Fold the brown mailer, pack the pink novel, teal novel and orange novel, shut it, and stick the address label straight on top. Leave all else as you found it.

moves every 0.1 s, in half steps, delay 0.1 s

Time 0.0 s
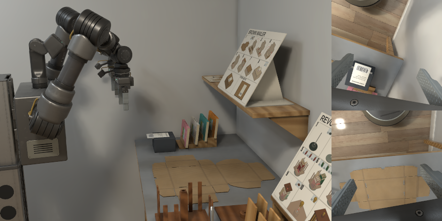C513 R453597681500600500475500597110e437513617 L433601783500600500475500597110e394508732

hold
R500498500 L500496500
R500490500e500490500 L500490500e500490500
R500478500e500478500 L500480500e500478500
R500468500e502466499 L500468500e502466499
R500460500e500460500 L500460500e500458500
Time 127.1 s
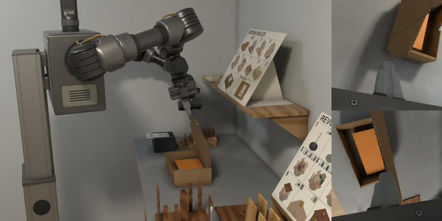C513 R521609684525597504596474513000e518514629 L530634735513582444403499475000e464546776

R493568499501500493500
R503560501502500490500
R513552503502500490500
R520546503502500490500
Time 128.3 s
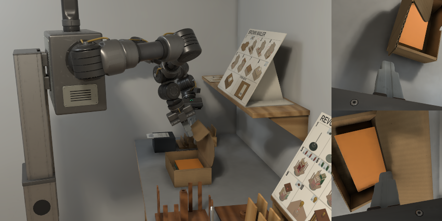C513 R523632684541591506590458513000e516531637 L531634735513582444403498475000e464546776

R453488452500500500500
R481490415
R499490393
R504492388501500502500
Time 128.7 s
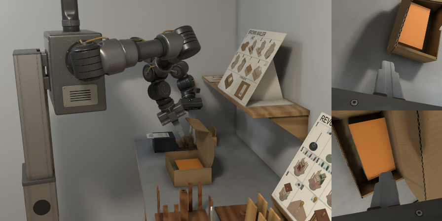C513 R514629676542590506590457513000e517529636 L531634735513581443403498475000e464546776

R505492392505500506500
R506492402510500511500
R510494419518500518500
R515498436524498521500e546526313
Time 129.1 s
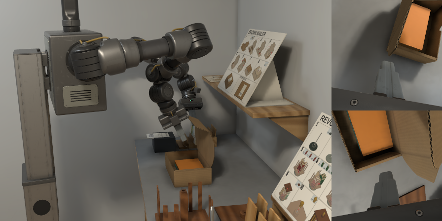C513 R515627654539592510591460511000e526527617 L531634735513582444403498475000e464546776

R517498446528498524500e530538296
R516496452528498524500
R514496457528498524500
R516494461529498526500
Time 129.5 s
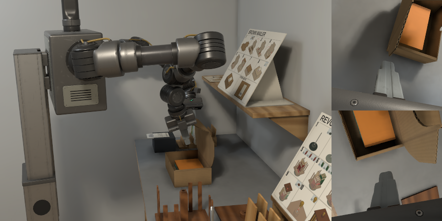C513 R518627642524593527596474507000e532532579 L531634735513582444403498475000e464546776

R520498460529498526500
R530504462528498524500
R552518469528498524500
R570530480527498522500
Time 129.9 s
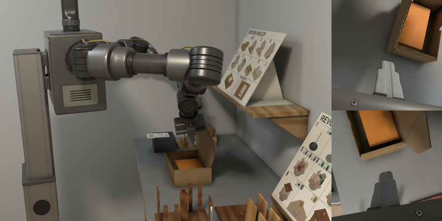C513 R522627634508589544599490504000e525540546 L531634735513582444403498475000e464546776

R585534499522498516500
R587528521513500509500
R574518534506500504500
R553510534e520504544
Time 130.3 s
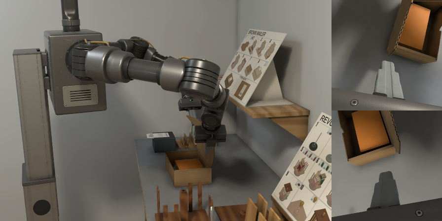C513 R540633634496582558600501504000e523548543 L531634735513582444403498475000e464546776

R528502519500500500500e515496530
R510500506
hold
hold
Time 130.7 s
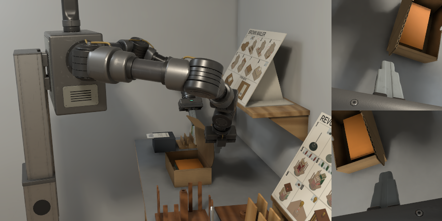C513 R546634638496582558600502505000e525548547 L531634735513582444403498475000e464546776

hold
R498500505 L500502496
R497500513 L502502490
R495500521 L503500480500502500500
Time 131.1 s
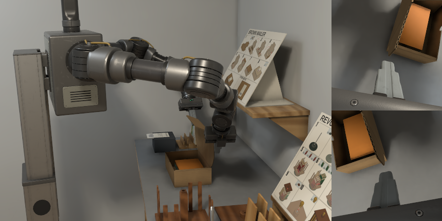C513 R545634638496582558600502504000e525547547 L531634735513582444403498475000e464546776

R494500523 L503498476
R491500518 L498498479
R488500513 L492500484
R484500508 L486500489e492492506
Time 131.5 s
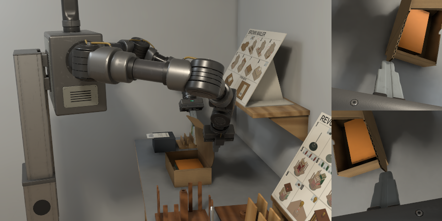C513 R544634642496582558600502504000e526548550 L532634731512582444403498476000e465546775

R482500505 L484500490
R479500504501496497500 L482500491501504497500
R475500504500492496500 L478502489500506496500
R470502507501490493500 L472502485501510493500
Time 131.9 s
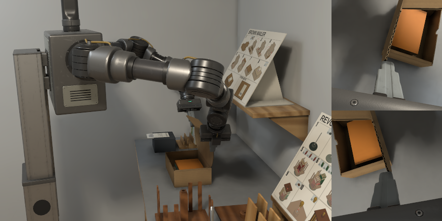C513 R540634642496582558600500506000e526548550 L528634729513582444403499477000e462545777

R465502511501488493500 L467502479501512493500
R460502518503488492500 L467502470501514493500
R458502528503486492500 L468502460500514491500
R461502538501488493500 L474502453500512491500
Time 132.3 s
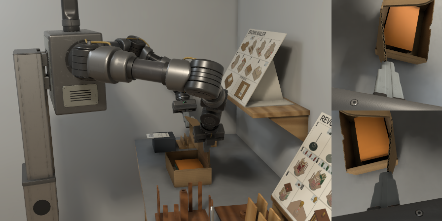C513 R534634643496582557599496512000e525549549 L522634726513582444401504483000e460545780

R466504544502490495500 L478504448499510494500
R474504551502492495500 L490504445500510496500
R482502557502492495500 L497504441500510496500
R492502558500492496500 L508502442502508495500
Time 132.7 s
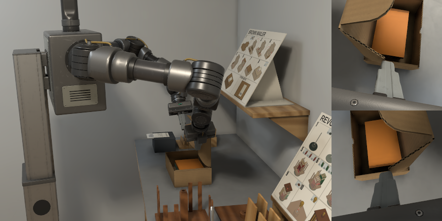C513 R527635651496582558598491519000e527550555 L518635717513582444401509491000e459545780

R500500552499490494500 L516502452502508495500
R502500517500488491500 L507500483501512493500
R500498478502486490500 L495500521502514490500
R505498448502486490500 L490498550502514490500
